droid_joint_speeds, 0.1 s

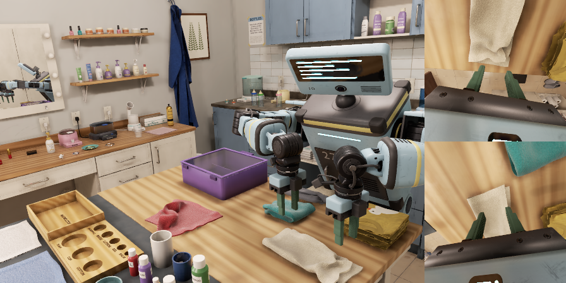R joints 130 5 -96 80 -79 87 -8, 515 32 113, -1 0 -100, -99 15 1, 45. L joints 130 44 -95 97 97 -91 -47, 541 240 114, 0 0 -100, -99 15 0, 45. Torso joints 364. Base. Camera 1286 631 619, -60 -75 -27, -76 64 -7

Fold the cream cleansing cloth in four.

[0.01, 0.07, 0.01, 0.07, 0.00, 0.01, 0.00, 0.59, -0.01, -0.03, 0.00, 0.00, 0.00, 0.01, 0.20, 0.59, 0.000, 0.000, 0.000, 0.00]
